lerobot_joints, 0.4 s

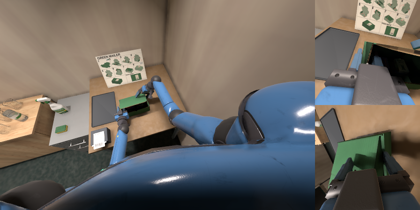R joints -6 27 66 32 -83 6, 621 -44 119, 13 54 -83, 2 -84 -55, 92. L joints -15 -9 89 -65 -18 70, 569 145 109, 96 2 -28, 3 -100 1, 32. Torso joints 761. Base. Camera 88 -19 870, 47 -15 -87, -30 -95 0
{"right_j1.pos": -5.5, "right_j2.pos": 27.2, "right_j3.pos": 66.4, "right_j4.pos": 32.3, "right_j5.pos": -82.7, "right_j6.pos": 5.6, "right_grip.pos": 97, "left_j1.pos": -15.4, "left_j2.pos": -8.8, "left_j3.pos": 89.2, "left_j4.pos": -65.3, "left_j5.pos": -17.8, "left_j6.pos": 70.0, "left_grip.pos": 35, "t1.pos": 760.9, "forward.pos": 0.0, "left.pos": 0.0, "turn_left.pos": 0.0}

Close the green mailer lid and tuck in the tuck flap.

{"right_j1.pos": -5.3, "right_j2.pos": 27.4, "right_j3.pos": 63.4, "right_j4.pos": 33.0, "right_j5.pos": -80.8, "right_j6.pos": 3.7, "right_grip.pos": 100, "left_j1.pos": -20.6, "left_j2.pos": -15.3, "left_j3.pos": 100.3, "left_j4.pos": -55.1, "left_j5.pos": -26.2, "left_j6.pos": 60.8, "left_grip.pos": 0, "t1.pos": 759.8, "forward.pos": 0.1, "left.pos": -0.1, "turn_left.pos": 0.0}
